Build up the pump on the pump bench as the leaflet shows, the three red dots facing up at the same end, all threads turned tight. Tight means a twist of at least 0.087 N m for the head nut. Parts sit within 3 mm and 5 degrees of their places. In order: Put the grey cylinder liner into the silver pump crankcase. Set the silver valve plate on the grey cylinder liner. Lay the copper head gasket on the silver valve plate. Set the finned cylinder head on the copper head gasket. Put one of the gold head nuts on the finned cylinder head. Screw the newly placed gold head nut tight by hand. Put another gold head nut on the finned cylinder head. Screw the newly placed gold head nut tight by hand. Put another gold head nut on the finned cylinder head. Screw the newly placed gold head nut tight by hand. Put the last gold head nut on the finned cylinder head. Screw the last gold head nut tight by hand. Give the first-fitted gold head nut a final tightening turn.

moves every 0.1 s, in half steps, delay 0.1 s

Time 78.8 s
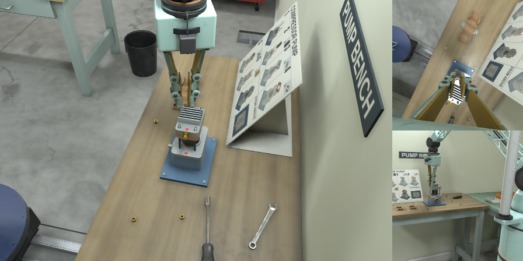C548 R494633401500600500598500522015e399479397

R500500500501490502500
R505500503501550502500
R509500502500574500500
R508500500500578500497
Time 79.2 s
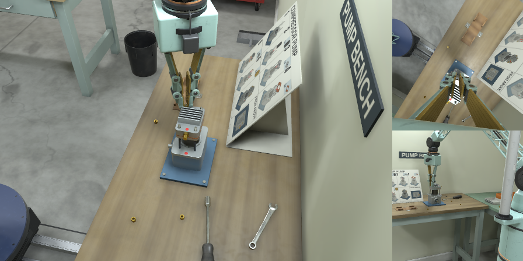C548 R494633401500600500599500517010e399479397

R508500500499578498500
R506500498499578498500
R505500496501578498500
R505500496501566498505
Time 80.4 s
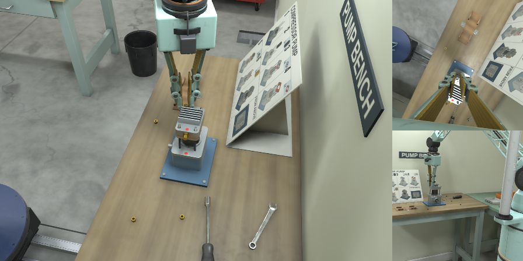C548 R494633401500600500598500522015e399479397

R500500500500490500500
R506500500500548500500
R507500502500574500500
R508500500500580500497
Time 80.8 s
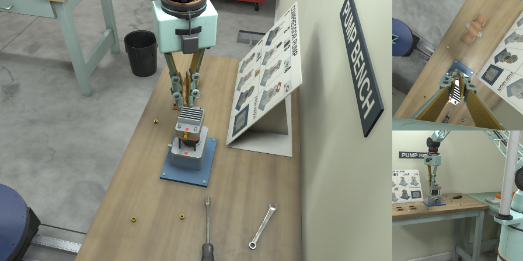C548 R494633401500600500599500517010e399478397

R508500500500580500500
R508500498500578500500
R505500496499576498500
R505500496499570498500
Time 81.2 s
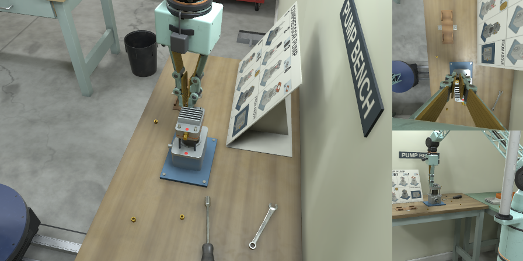C548 R496634400499600500590501457010e400480397

R501500498499544498500
hold
hold
hold
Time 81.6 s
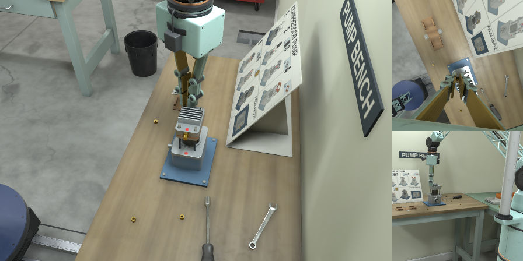C548 R496633400500600500576500434009e401481397

R496500501500466500505
R493500504500432500500
R493500504500420500500
R492500502500422500500
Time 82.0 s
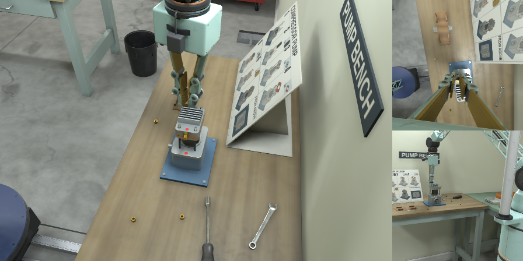C548 R495634400500600500593500462015e400480397

R492500500500422500500
R492500500501422502500
R494500500501424502500
R495500497500434500494
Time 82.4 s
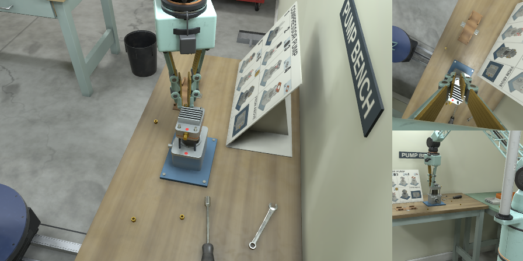C548 R494634401500600500598500522015e399479397

R499498498500490500500
R505498503500550500500
R507502502500574500500
R507502502500578500497
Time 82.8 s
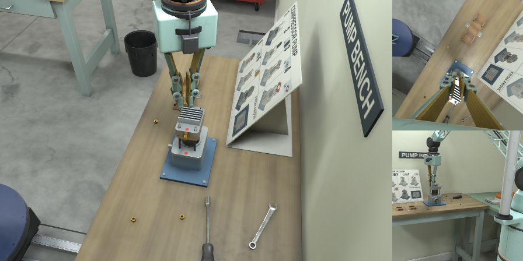C548 R494633400500600500599500517010e399478397

R508500500500580500500
R508500498500578500500
R506500498501578498500
R505500496501566498505
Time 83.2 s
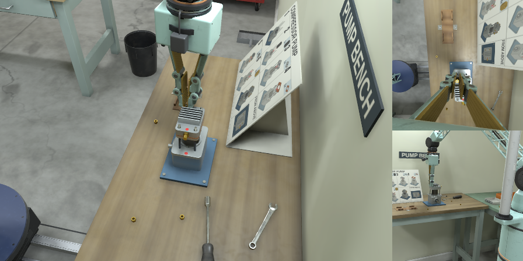C548 R496633400499600500591501458009e400480397

R500500500499510498500
R495500504499452498500
R493500504499426498500
R494500502500420500500
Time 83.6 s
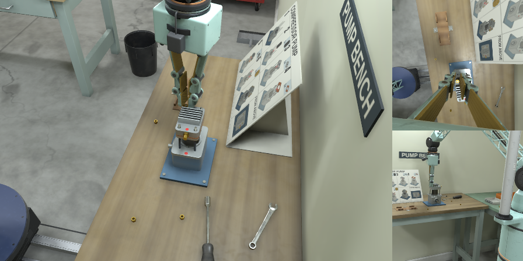C548 R495633401500600500592500462015e400480397

R492500502500420500500
R492500500500422500500
R491500498500424500500
R495500497500434500494
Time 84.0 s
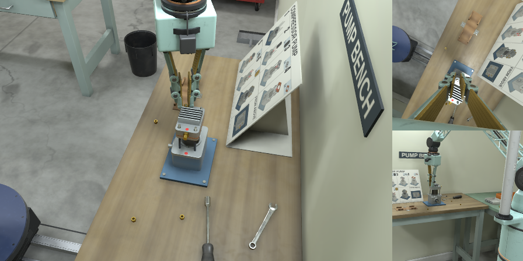C548 R494633401500600500598500522015e399479397

R500500500500490500500
R504500501500550500500
R507500502501574502500
R508500500500578500497
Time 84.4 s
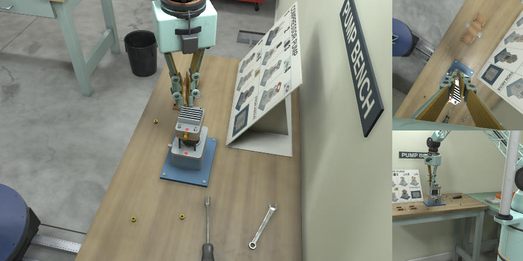C548 R494633401500600500599500517010e399478397

R508500500500580500500
R508500498499578498500
R505500496499578498500
R505500496499566498505
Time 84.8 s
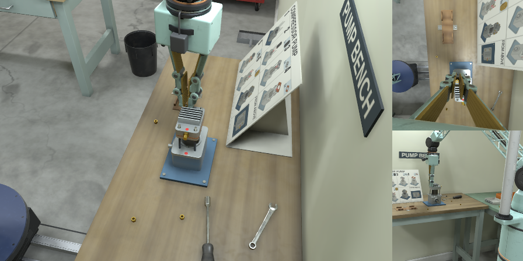C548 R496633400499600500591500458010e400480397

R500500500501510498500
R494500502499452498500
R492500502500426500500
R495500504500420500500
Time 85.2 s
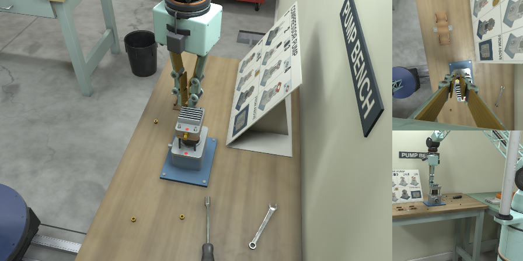C548 R495633400500600500592500462015e400480397

R492500500500420500500
R492498500500422500500
R494500500500424500500
R494500500500434500494
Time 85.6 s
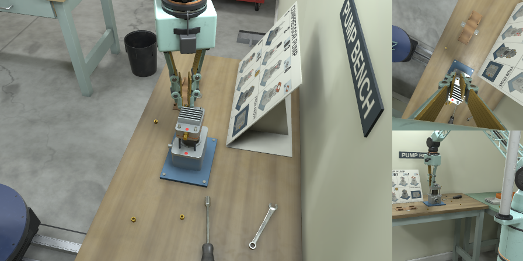C548 R494633400500600500598500522015e399479397

R498500501500490500500
R504500501500550500500
R508502500501576502500
R508502500500578500497
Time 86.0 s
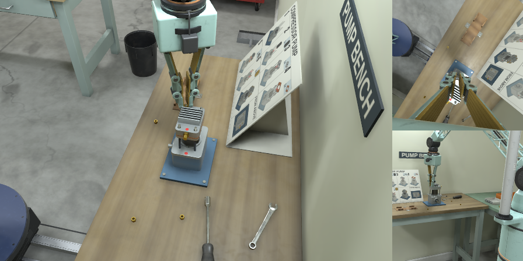C548 R494633401500600500599500517010e399478397

R508502498500578500500
R508500498499580498500
R505500496499578498500
R503500497499566498505
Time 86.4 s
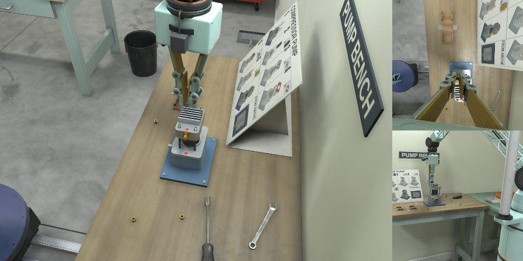C548 R496633400499600500591500458009e400480397

R499500498499512498500
R494500502499452498500
R492500502500426500500
R492500502500422500500
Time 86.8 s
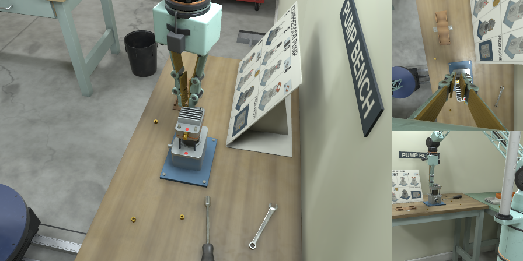C548 R496633400500600500593500462015e400480397

R492500502500422500500
R492500500500422500500
R493500498501422502500
R495500497501428502500
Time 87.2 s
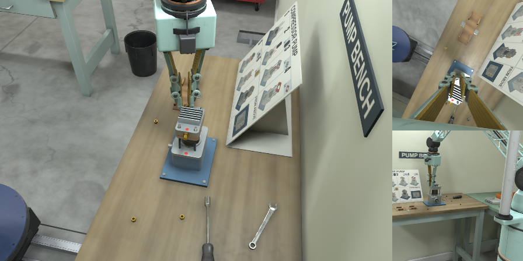C548 R494634401500600500598500522015e399478397

R498500499500456500500
hold
hold
hold
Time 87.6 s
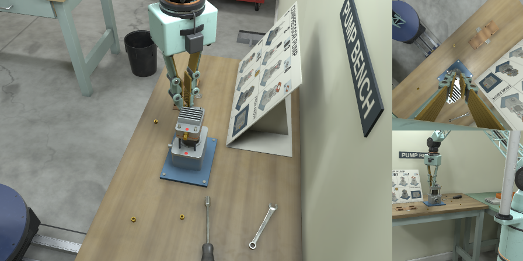C548 R493633400500600500588500547015e399478397

R502500501500534500494
R505500503500566500500
R507500502500578500500
R508500500500578500500
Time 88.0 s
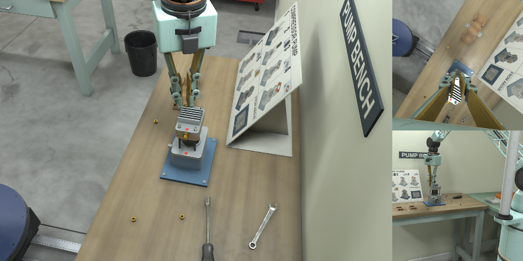C548 R494634401500600500599500517011e399478397

R508500498500578500497
R506500498500576500500
R505500496499576498497
R505500496499566498505
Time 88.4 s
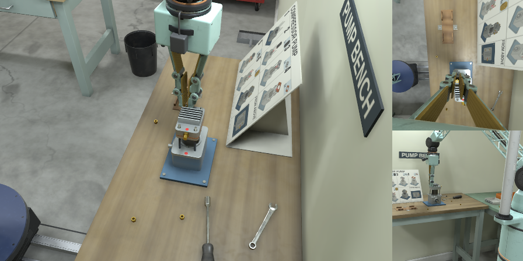C548 R496634400499600500591501458010e400480397

R500500500499510498500
R495500504499452498500
R493500504500426500500
R494500502500422500500
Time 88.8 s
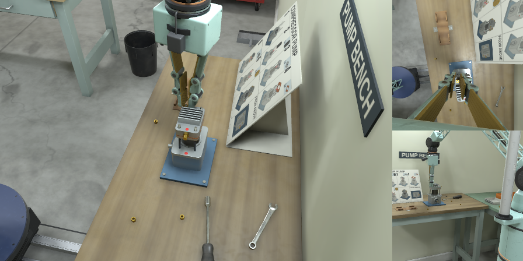C548 R495634401500600500593500462015e400480397

R494500500500422500500
R492498500500422500500
R492500500500422500500
R493500498501434502493
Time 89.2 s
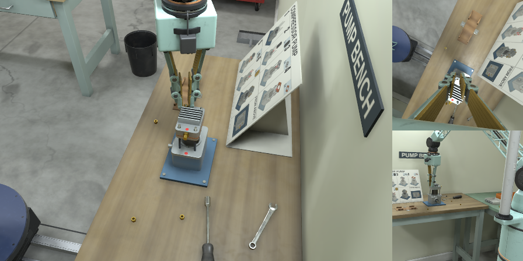C548 R494634401500600500598500522015e399479397

R499498498500490500500
R506500500500550500500
R507500502500576500500
R507500502500578500500
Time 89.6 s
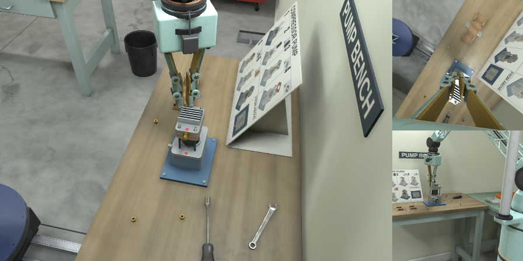C548 R494633400500600500599500516010e399479397

R506500500502578499497
R506500500501578498500
R506500498499578498500
R506500498499566498505
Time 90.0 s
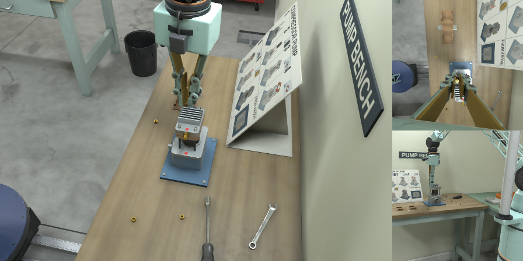C548 R496633400500600500591500457009e400480397

R500500500500510500500
R495500504502452499500
R493500504499426498500
R494500502499422498500
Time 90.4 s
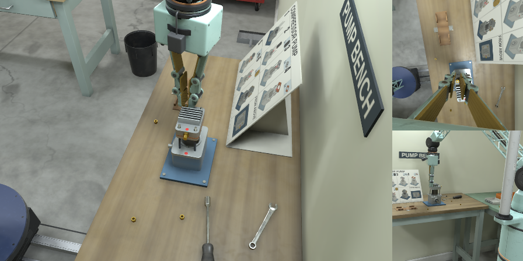C548 R495634400500600500593500462015e400480397

R494500502500422500500
R491500498501422502500
R491498498501422502500
R494500500500434500494
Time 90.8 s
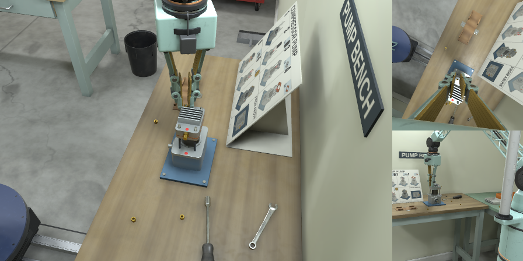C548 R494633401500600500598500522015e399479397

R500500500500490500500
R504500501500548500500
R508500500500574500500
R508502500500578500497
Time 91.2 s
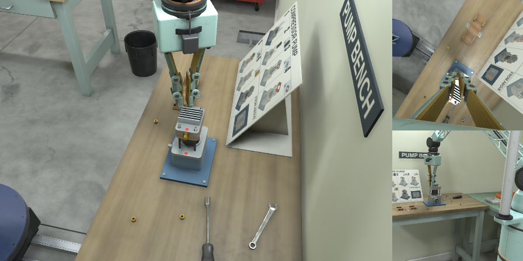C548 R494633401500600500599500517010e399479397

R508502500499578498500
R506500498499578498500
R505500496499578498500
R505500496499566498505
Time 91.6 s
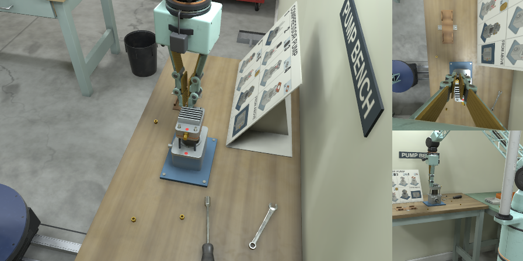C548 R496633400499600500591500458010e400480397

R499500498499510498500
R494500502500452500500
R493500504500426500500
R495500504500422500500
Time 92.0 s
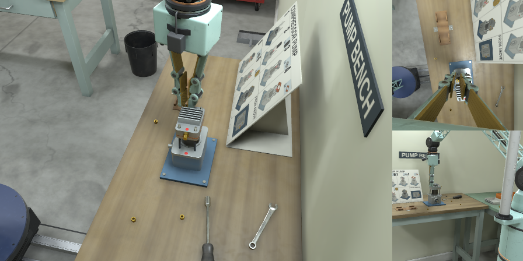C548 R495633400500600500593500462015e400480397

R494500502500422500500
R492500500500422500500
R491500498500422500500
R493500498500434500494
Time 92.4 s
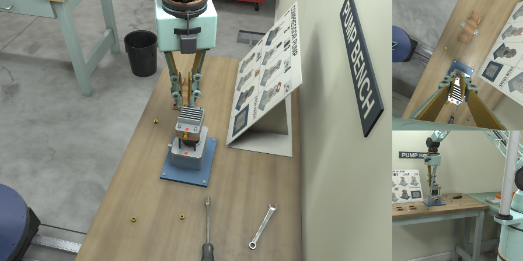C548 R494634401500600500598500522015e399479397

R500500500500490500500
R504500501500550500500
R509500502501574502500
R508500500500578500497
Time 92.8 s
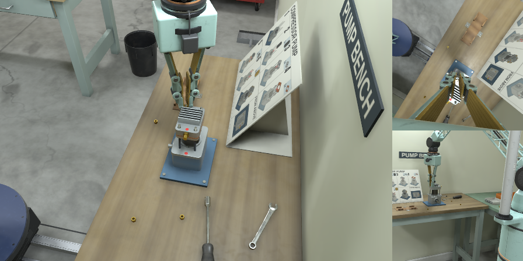C548 R494634401500600499599500517010e399478397

R508500500501578498500
R506500498501578498500
R505500496499578498500
R505500496499572498500
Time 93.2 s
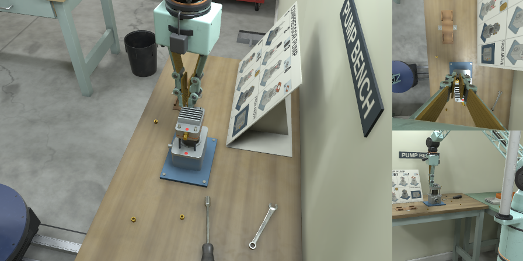C548 R496634400499600500591501458009e400480397

R501500498499544498500
R500500500500514500500
hold
hold
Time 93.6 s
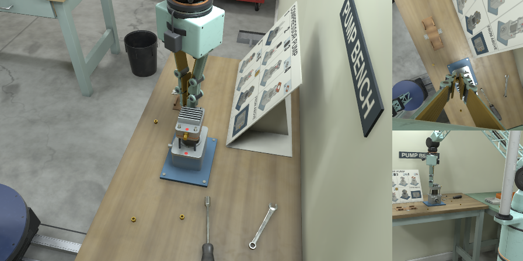C548 R496634400500600500575500434009e400480396

hold
hold
R496500501500466500505
R493500504500434500500
R493500504500422500500
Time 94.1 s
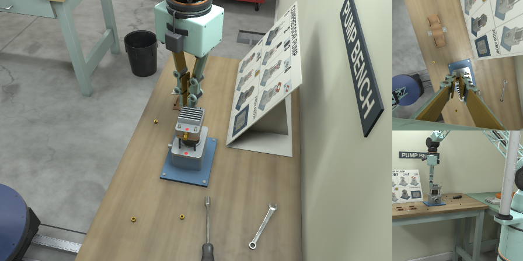C548 R496634400500600500586500449010e400480397

R494498502500422500500
R492498500501424502500
R492500500501424502500
R493502498500422500500
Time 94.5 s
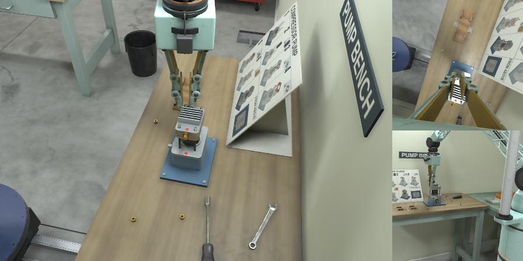C548 R494633401500600500600500507015e399479397

R493500498500434500494
R500498500500490500500
R507500502500550500500
R507500502500576500500
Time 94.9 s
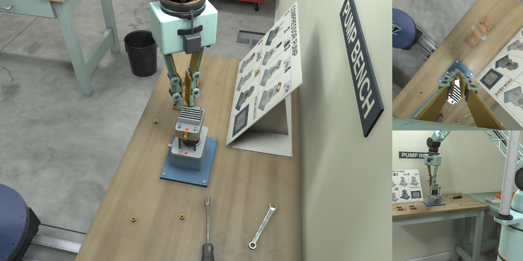C548 R494633400500600500595500531011e399478397

R506500500500578500497
R506500500499576498500
R506500498499576498500
R506500498501578498500
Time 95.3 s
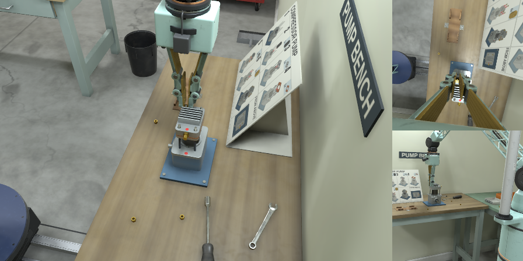C548 R495633400499600499596501472010e400480397

R505500496501566498505
R500500500499510498500
R495500504500452500500
R493500504500426500500
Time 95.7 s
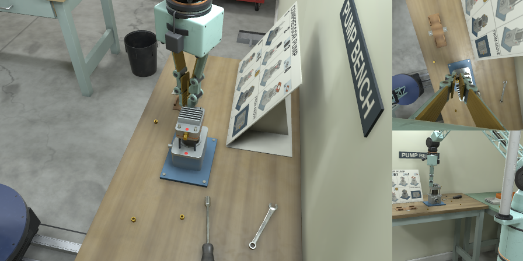C548 R496633400500600500586500449015e400480397

R494500502500422500500
R492500500500422500500
R491500498500422500500
R491500498500422500500
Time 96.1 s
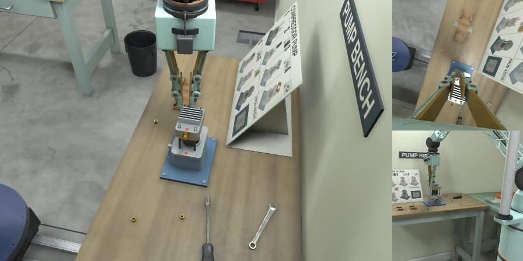C548 R494634401500600500600500507015e399479397

R496500499500434500494
R500500500500490500500
R504500501500550500500
R507500502500576500500
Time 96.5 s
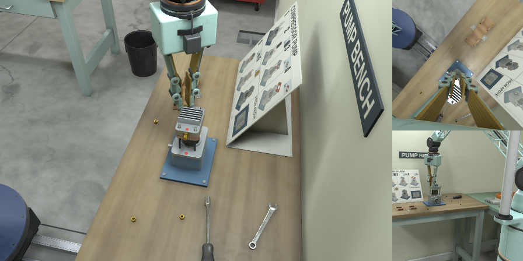C548 R494634400500600500595500531011e399478397

R508500500500578500497
R508500500500578500500
R506500498499576498500
R505500496499576498500
